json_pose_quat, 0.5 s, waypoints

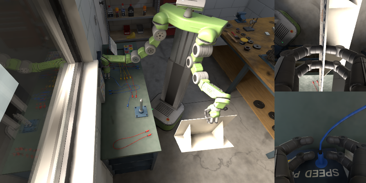R 435 -587 47, 4 -3 -100, 71 71 0, 23, tips 18 -19 131, 18 19 131, -18 20 131, -18 -20 131. L 366 493 241, 0 1 -100, 70 72 1, 0, tips 18 13 129, 18 -2 128, -18 -2 129, -18 13 130. Base. Camera 1126 437 1250, -48 -41 -78, -64 77 -1
{"right": {"position": [0.435, -0.587, 0.047], "rotation": [0.022, 0.381, 0.924, -0.007], "gripper": 0.023, "thumb": [0.018, -0.019, 0.131], "index": [0.018, 0.019, 0.131], "middle": [-0.018, 0.020, 0.131], "ring": [-0.018, -0.020, 0.131]}, "left": {"position": [0.366, 0.493, 0.241], "rotation": [0.000, 0.377, 0.926, 0.004], "gripper": 0.000, "thumb": [0.018, 0.013, 0.129], "index": [0.018, -0.002, 0.128], "middle": [-0.018, -0.002, 0.129], "ring": [-0.018, 0.013, 0.130]}, "base": [0.000, 0.000, 0.000]}

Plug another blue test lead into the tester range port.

{"right": {"position": [0.410, -0.527, 0.088], "rotation": [0.019, 0.373, 0.927, -0.005], "gripper": 0.022, "thumb": [0.018, -0.020, 0.131], "index": [0.018, 0.020, 0.130], "middle": [-0.018, 0.019, 0.130]}, "left": {"position": [0.366, 0.492, 0.242], "rotation": [0.001, 0.377, 0.926, 0.005], "thumb": [0.018, 0.003, 0.123], "index": [0.018, 0.015, 0.113], "middle": [-0.018, 0.015, 0.114], "ring": [-0.018, -0.005, 0.119]}}
